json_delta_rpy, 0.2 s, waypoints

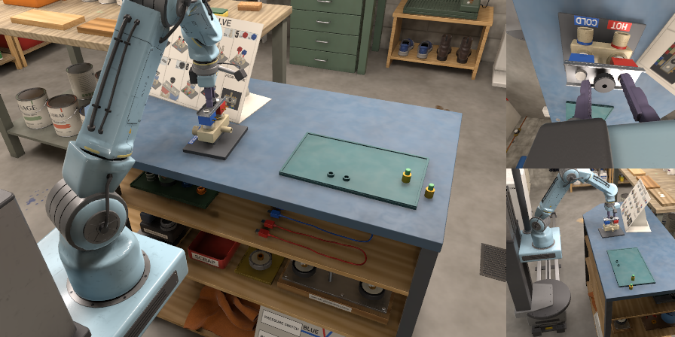R 545 22 137, 0 -1 -100, 92 39 0, 40. Base. Camera -338 -541 675, 72 36 -59, 43 -90 -3

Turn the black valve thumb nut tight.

{"arm": {"position": {"x": 4.5, "y": -5.7, "z": 0.0}, "rotation": {"roll": 0.0, "pitch": 0.0, "yaw": 25.5}}}
